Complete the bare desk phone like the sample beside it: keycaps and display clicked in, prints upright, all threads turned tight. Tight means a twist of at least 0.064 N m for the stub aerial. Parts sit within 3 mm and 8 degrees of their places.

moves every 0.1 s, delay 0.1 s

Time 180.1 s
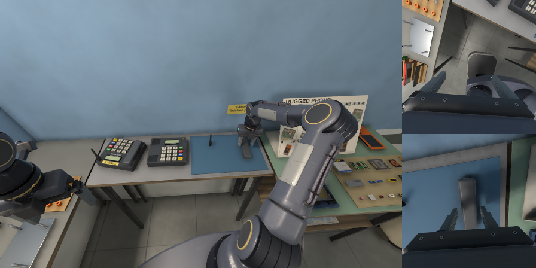C546 R560668391500600500600500500054e581570326 L418605286500600500594500535110e417540208

R500511499
R500506499
hold
hold
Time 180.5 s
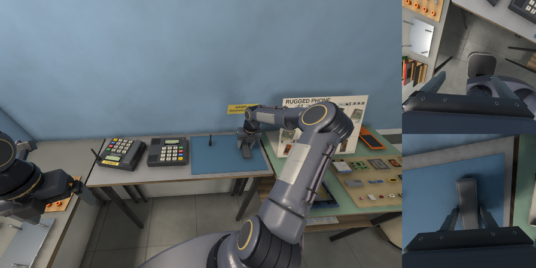C546 R560672391500600500600500500054e581571328 L418605286500600500594500535110e417540208

R500499499
hold
R500499499500500500460
R500499499500500500460
R500499499500500500460
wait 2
R500499499500500500460
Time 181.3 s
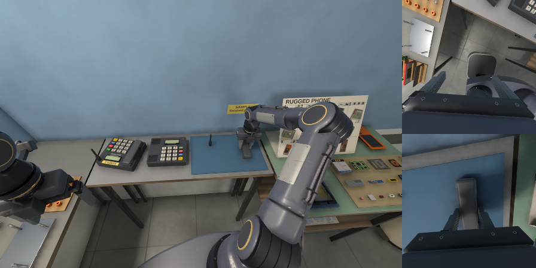C546 R560672391500600500600500500038e581571328 L418605286500600500594500535110e417540208

R500499499500500500490
R500499499500500500490
R499498499500500500490
R499493499
R496484499
R484469498
